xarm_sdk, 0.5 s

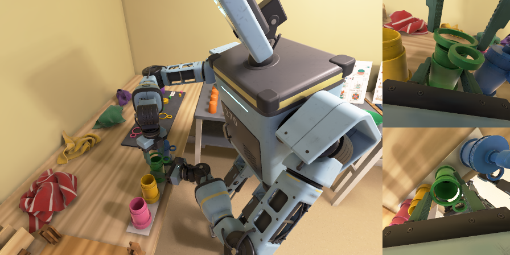R 406 -99 140, 0 1 -100, -85 -53 0, 63. L 406 -98 72, 78 -60 -17, -61 -80 -1, 57. Base. Camera 445 464 718, -26 -75 -61, -95 32 1
right.set_servo_cartesian([405.7, -99.3, 140.5, -179.8, 0.6, -57.7])
right.set_gripper_position(484)
left.set_servo_cartesian([405.9, -98.1, 71.7, -178.0, -80.1, -39.3])
left.set_gripper_position(443)
base.move(0.0, 0.0, 0.0)

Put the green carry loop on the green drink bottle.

right.set_servo_cartesian([405.3, -98.5, 121.9, -179.9, 0.6, -57.7])
right.set_gripper_position(437)
left.set_servo_cartesian([405.8, -98.0, 71.6, -177.9, -80.1, -39.4])
left.set_gripper_position(367)
base.move(-0.1, 0.2, 0.0)
